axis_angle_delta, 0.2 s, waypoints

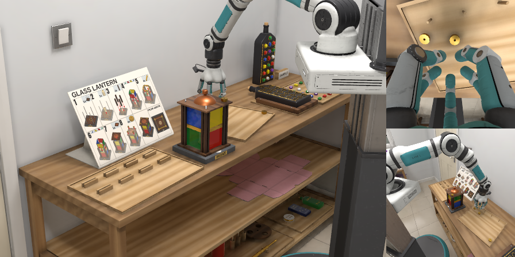R 445 -483 119, 0 1 -100, -100 4 1, 34, tips 0 -25 146, 24 -8 147, 15 20 147, -15 20 147, -23 -7 147. Base. Camera 449 1872 988, 3 -92 -39, -100 -4 1

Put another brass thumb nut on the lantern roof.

position: 0.2 -1.4 -4.2; rotation: -0.89 -0.45 -0.01 0.6; gripper: 3.4; thumb: 0.0 0.1 0.0; index: 0.0 0.0 0.0; middle: -0.1 -0.1 0.0; ring: 0.1 0.0 0.0; little: 0.0 0.0 0.0
base: 0.0 0.0 0.0
